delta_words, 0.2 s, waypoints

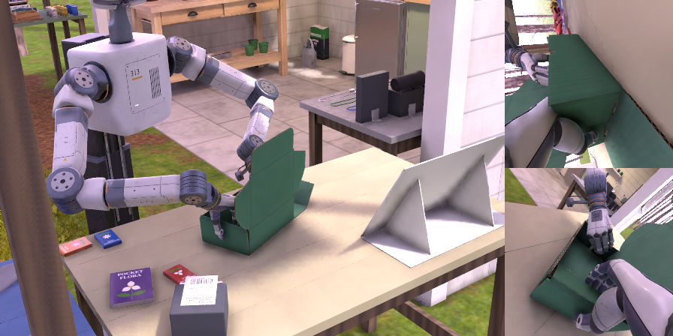R -104 826 1478, 13 99 7, 59 -13 79, 53, tips 15 13 125, 21 80 125, 4 82 125, -12 79 122, -27 81 109. L 28 848 1632, 68 60 -43, 54 0 84, 0, tips 15 -36 124, 20 -50 125, 5 -50 124, -12 -49 121, -28 -49 109. Base. Camera 880, -2 40 92, 100 5 0

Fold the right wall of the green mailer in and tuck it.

R left 3 down 6 near 5 tipnear 6 cw 1 tipright 7 close 22t500508499i499495499m500496499r500495500l500495500 L left 1 down 3 tipaway 0t504486496i500509497m499501499r500502499l500500500 B500500500
